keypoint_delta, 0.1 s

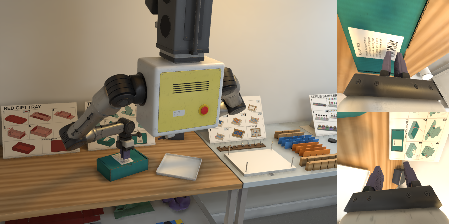R -7 815 1862, -51 57 64, -35 -82 45, 50. L -185 880 1688, 0 100 0, 62 0 -79, 12. Base. Camera 985, 2 34 94, 100 -5 0

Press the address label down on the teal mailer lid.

R500500500 L475468490514500483486500517 B500500500
